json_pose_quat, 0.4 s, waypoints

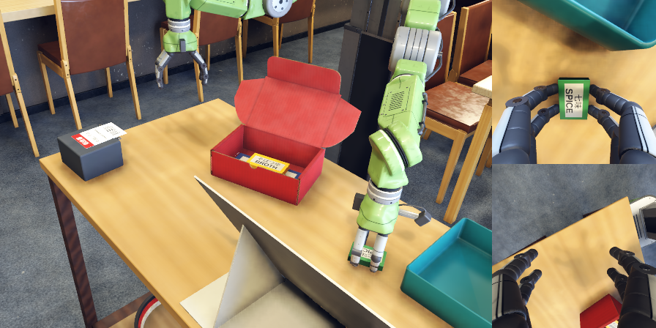R 505 -263 127, 0 0 -100, -91 42 0, 109, tips 19 -63 147, 18 63 147, -18 63 147, -18 -62 147. L 550 457 15, 0 0 -100, 91 41 0, 42, tips 18 28 146, 18 -30 146, -18 -29 146, -18 29 146. Base. Camera 1193 782 672, -56 -61 -56, -75 66 4
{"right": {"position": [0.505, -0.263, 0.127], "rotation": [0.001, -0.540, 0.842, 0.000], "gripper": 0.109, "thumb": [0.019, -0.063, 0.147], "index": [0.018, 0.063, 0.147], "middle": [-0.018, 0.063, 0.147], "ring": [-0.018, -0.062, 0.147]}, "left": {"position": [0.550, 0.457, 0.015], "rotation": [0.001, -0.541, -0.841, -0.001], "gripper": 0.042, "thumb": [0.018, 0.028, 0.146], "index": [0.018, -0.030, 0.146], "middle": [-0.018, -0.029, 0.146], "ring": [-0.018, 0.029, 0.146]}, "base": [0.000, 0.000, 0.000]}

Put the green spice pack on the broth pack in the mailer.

{"right": {"gripper": 0.110}, "left": {"position": [0.549, 0.457, 0.023], "rotation": [0.001, -0.541, -0.841, 0.000], "gripper": 0.025, "thumb": [0.018, 0.012, 0.141], "index": [0.018, -0.005, 0.138], "middle": [-0.018, -0.006, 0.139], "ring": [-0.018, 0.005, 0.138]}}
